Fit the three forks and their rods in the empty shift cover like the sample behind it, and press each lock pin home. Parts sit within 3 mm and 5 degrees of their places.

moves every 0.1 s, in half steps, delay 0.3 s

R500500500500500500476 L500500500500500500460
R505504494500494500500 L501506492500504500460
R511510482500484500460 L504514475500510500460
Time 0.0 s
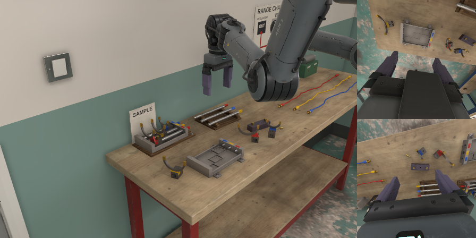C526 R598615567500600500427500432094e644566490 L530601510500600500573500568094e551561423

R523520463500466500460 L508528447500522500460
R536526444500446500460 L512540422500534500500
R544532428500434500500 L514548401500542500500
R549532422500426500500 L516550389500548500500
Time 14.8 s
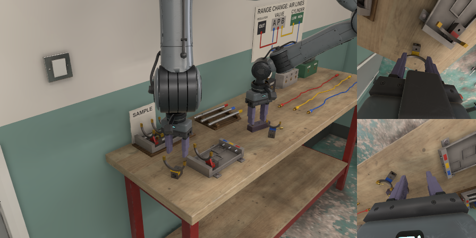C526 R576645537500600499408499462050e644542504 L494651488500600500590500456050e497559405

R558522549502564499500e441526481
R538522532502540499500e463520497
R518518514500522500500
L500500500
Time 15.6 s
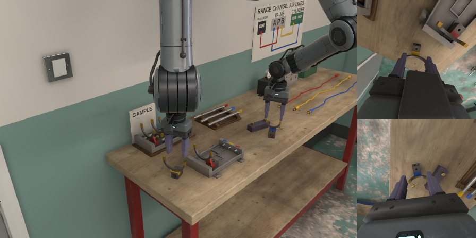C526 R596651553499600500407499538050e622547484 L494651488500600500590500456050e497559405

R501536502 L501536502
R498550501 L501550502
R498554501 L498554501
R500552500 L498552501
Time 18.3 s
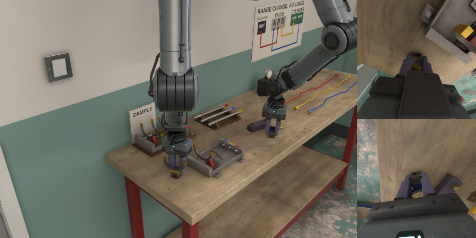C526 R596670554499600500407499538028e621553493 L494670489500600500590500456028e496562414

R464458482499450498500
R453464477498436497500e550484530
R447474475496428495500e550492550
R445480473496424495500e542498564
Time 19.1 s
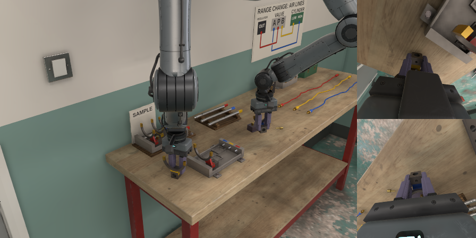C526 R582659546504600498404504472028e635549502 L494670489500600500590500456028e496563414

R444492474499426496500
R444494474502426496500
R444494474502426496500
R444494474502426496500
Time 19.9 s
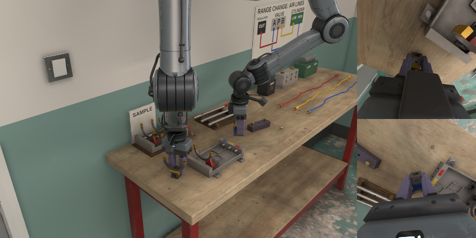C526 R557656535508599509489509401028e629555540 L494670489500600500590500456028e496563414

R447506475503432500500
R459514481503448500500
R472522489503466500500
R487522492500482500500
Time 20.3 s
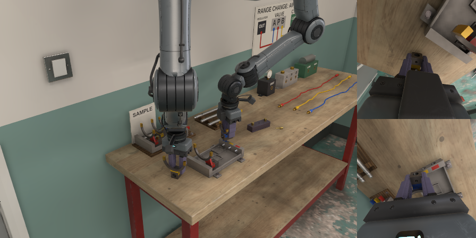C526 R544656529503599515545512412028e615558553 L494670489500600500590500456028e496563414

R496516498
hold
hold
hold
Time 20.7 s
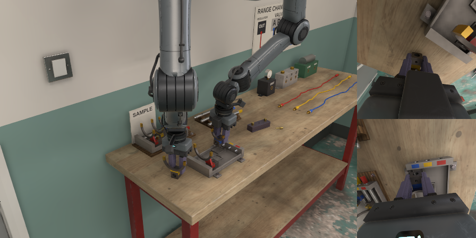C526 R537660526498598517568514428028e605560557 L494670489500600500590500456028e496563414

hold
R500506500
R499514498
R499518498
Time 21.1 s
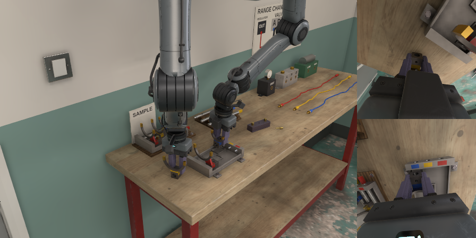C526 R537661526498599517569513429028e604560556 L494670489500600500590500456028e496563414

R499516498
R499510496
R500504493
R500502493498500501500
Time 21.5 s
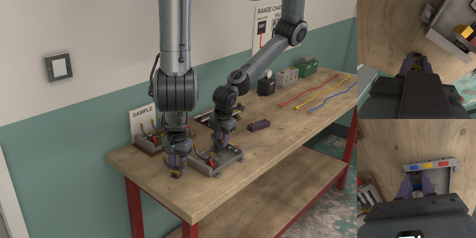C526 R537665526499599517569513429028e603560555 L494670489500600500590500456028e496563414

R500502493496500501500
R500502493489500498500
R500504493483500497500
R500506493482500499500
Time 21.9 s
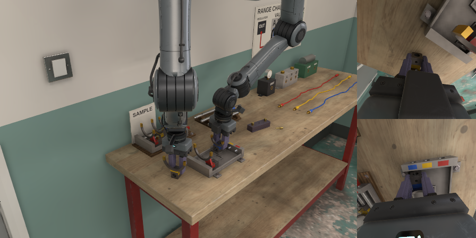C526 R537666525498599517569514429028e602561555 L494670489500600500590500456028e496563414

R500504493483500500500
R501504494486500501500
R500502497489500498500
R502502499
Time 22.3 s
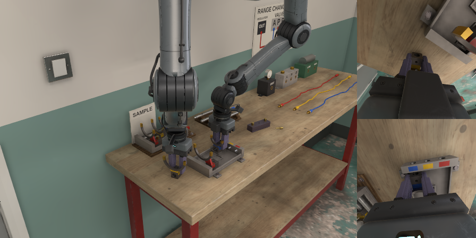C526 R537667526500600506568504427028e605561552 L494670489500600500590500456028e496563414

R500502500
hold
hold
R500498500
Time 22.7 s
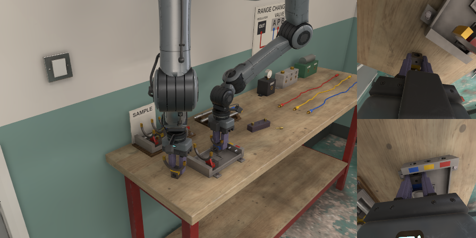C526 R537668526500600500568500427028e606562550 L494670489500600500590500456028e496563415

hold
hold
hold
R500500500500500500514
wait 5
R500496500 L500496500
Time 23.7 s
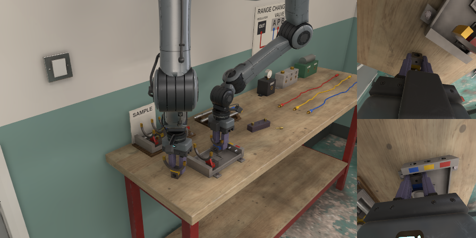C526 R537668526500600500568500427037e606561550 L494670489500600500590500456028e496563414

R500486500 L502486499
R504468502 L505466504
R508442507 L513440511501504502500
R519426519500502500516 L526418518504508502500
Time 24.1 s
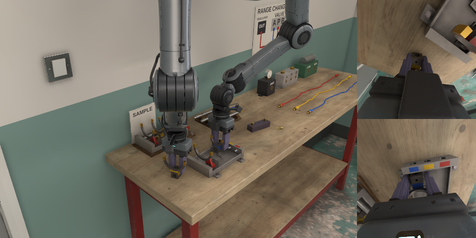C526 R537667526500600500568499427042e606561550 L494669489500600500590500456028e496563414

R541432542500506500500 L547410527507512502500
R566448563500508500500 L566418539507518502500
R586470583500510500500 L580432551510522503500
R593486593500512500500 L590448555511524504500
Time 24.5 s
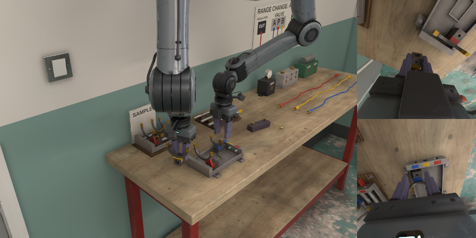C526 R540654529500600500567500426042e613559551 L499655491499600502588502452028e495561409

R596496596500514500500 L596466556512526503500
R596502596500514500500 L591488552511524502500
R597510595499512498500 L575518541508520501500
R592520588499510498500 L554544530507514500500
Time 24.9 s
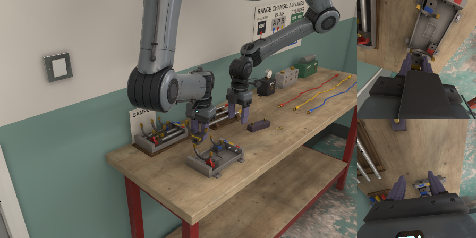C526 R559647547500600500561500421058e631549557 L517641502497599511578509438028e484562415

R577532577500510500500 L528566514504508499500
R561538559500508500500 L508574501
R536534536 L500566497
R515524517503502500500 L499548498
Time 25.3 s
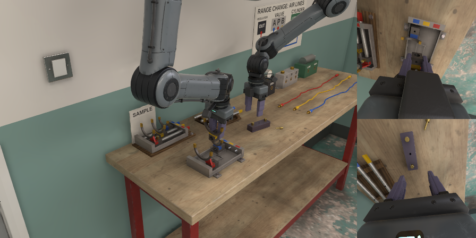C526 R580651568500600499554499416058e641536565 L532647511498598517569514429028e484565429

R505512504 L499528498
R502502499500500500500 L499514498
R500500500 L500504500
hold
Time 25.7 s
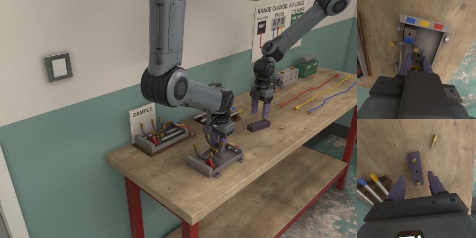C526 R587657575500600500551500414058e642534566 L532660511498598518569514429028e490566433

hold
R499510498500500500495 L500506500
R500522500500500500494 L500514500
R500538500 L500516500
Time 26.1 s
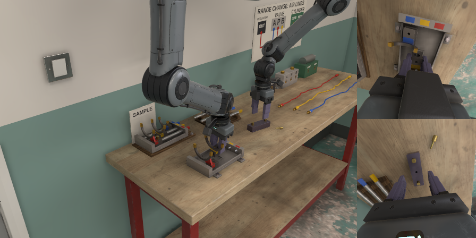C526 R587657575500600500551500414058e642534566 L532661511498598518569514429028e490566433

R500548500 L500516500
R500546500 L499512496
R500536500 L500504493
R500522500 L500500493498500501500
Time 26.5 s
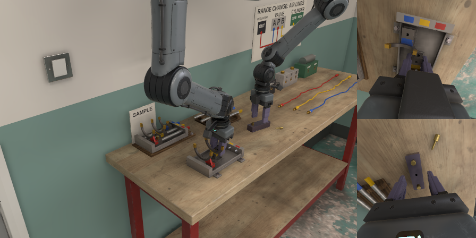C526 R587664575500600500551500414052e640538564 L532665511498598518569514429028e491567434

R498512501500500500460 L500500493496500501500
R500506500500500500460 L501504494490500500500
R502502499500500500462 L499506496484500499500
L499506496482500499500
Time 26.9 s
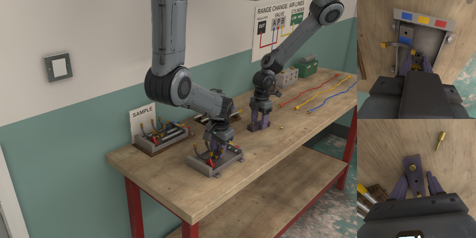C526 R587671574500600500551500414052e635543562 L532666510498598518569514429028e492567434

L499504496482502499500
L500504497486500498500
L500504500490500500500
L500502500
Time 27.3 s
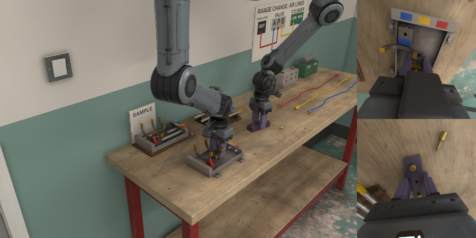C526 R587671575500600500551500414036e635543562 L532667510499600507568506427028e495567437

L501502502
hold
hold
L500498500
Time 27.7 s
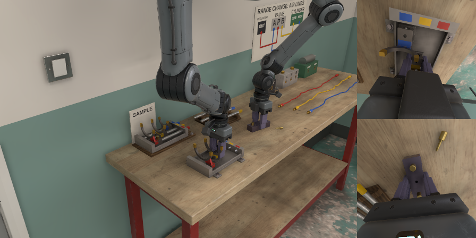C526 R587671575500600500551500414036e635543562 L532668511499600500568501427028e498567440

hold
hold
hold
L500500500500500500514
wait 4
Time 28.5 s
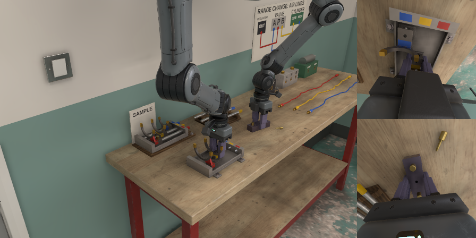C526 R587671575500600500551500414036e635543562 L532668511499600501568501427028e498567440

hold
R500498500 L500496500
R495492504 L501488502
R488486511 L501474502
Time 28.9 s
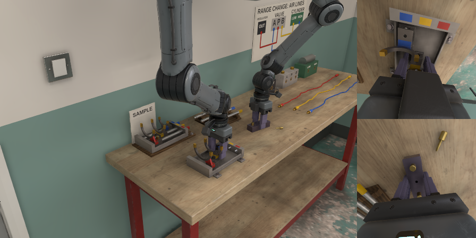C526 R587671575500600500551500414036e635543562 L532668511499600501568501427042e498567440

R477480527 L500450500
R474484532 L498428501
R476490525 L498414501
R485498516 L493410498
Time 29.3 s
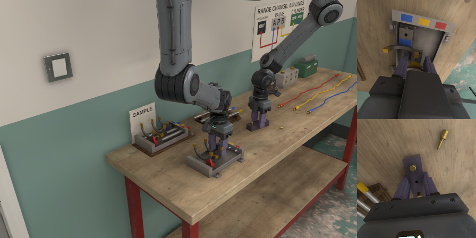C526 R585670576500600499551499414036e635543562 L532663511499600501568501427042e497567439

R493506508 L486410491
R498508501 L475414486
R502504499 L459424478499500498500
R500498503 L446434470
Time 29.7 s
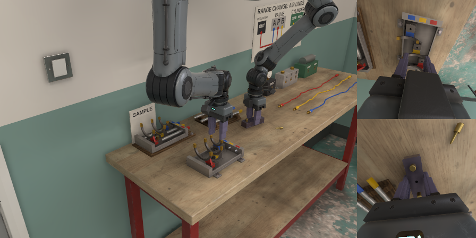C526 R581669581500600500551500414036e632544564 L531644510499600501568501427042e492566432

R500496503 L436446463
L426456460
L421466457
L420474455
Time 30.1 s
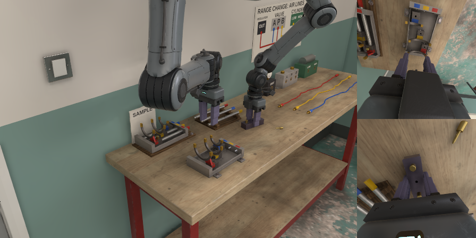C526 R581671581500600499551500414036e630545564 L521627505500600501568500427042e489564422

L420480455
L418486456
L418492456
L424502457
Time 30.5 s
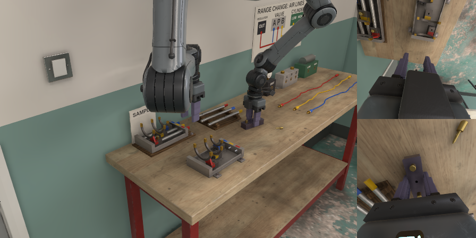C526 R581671581500600499551500414036e630545564 L506620496501600501568500427042e493559406

L437518465
L455528476
L476530488
L489524496
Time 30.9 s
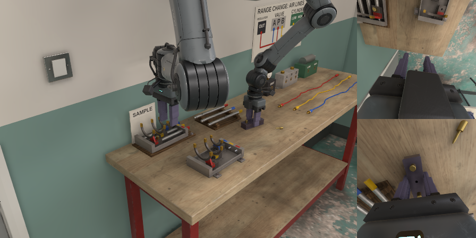C526 R581671581500600499551500414036e630545564 L487619485501600500568500427042e509554398

L497512500
hold
hold
hold
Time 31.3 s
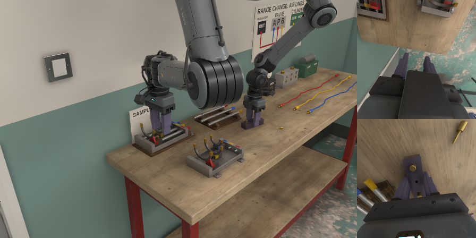C526 R581671581500600500551500414036e630545564 L482625482500600500568500427042e516553399

hold
hold
L500500503
hold
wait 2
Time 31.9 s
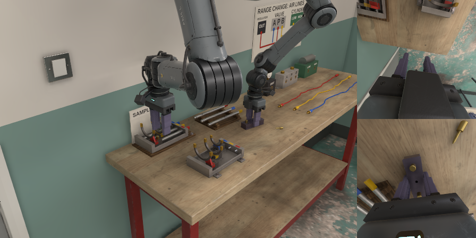C526 R581671581500600500551500414036e630545564 L482625482500600500568500427042e515553399

R501500502500500500520
hold
hold
R500500500
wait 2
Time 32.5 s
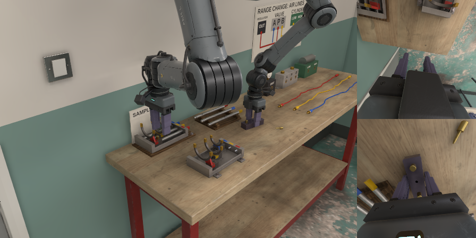C526 R581671581500600500551500414048e630545564 L482625482500600501568500427042e515554399

R500496500
R500488500
R501476502500500500491
R501456502
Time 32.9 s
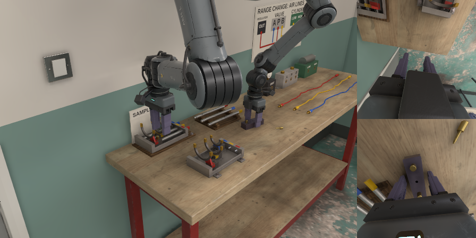C526 R581671581500600500551500414056e630545564 L482625482500600501568500427042e515554399

R496442508500498500466
R489438528500496500500
R480446550500492500500
R470464574500488500500
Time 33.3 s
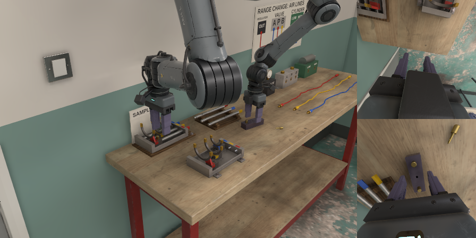C526 R581663581500600500551500414052e634542565 L482625482500600501568500427042e515554399

R466484585499486498500
R467502579499486498500
R473512562500490500500
R486514535500494500500
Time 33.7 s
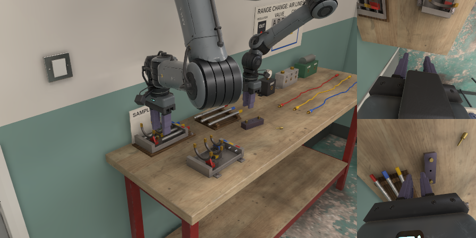C526 R576654594500600500557500418022e633538571 L482625482500600501568500427042e515554399

R495510516500496500500
R498506507
hold
hold
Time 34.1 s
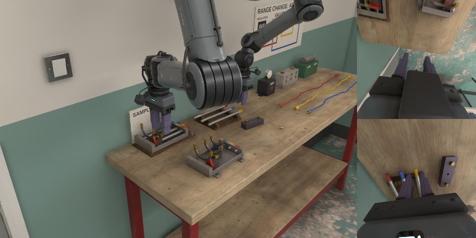C526 R571656606500600499563499422022e624541576 L482625482500600501568500427042e515554399

R502508499
R502520499
R500534497
R500544497
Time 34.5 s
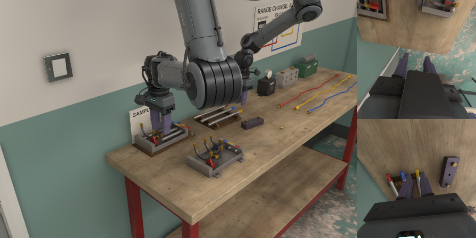C526 R571656606500600500563500422022e623541576 L482625482500600501568500427042e515554399

R499542496500498500500
R500534497
R501522502
R500510500
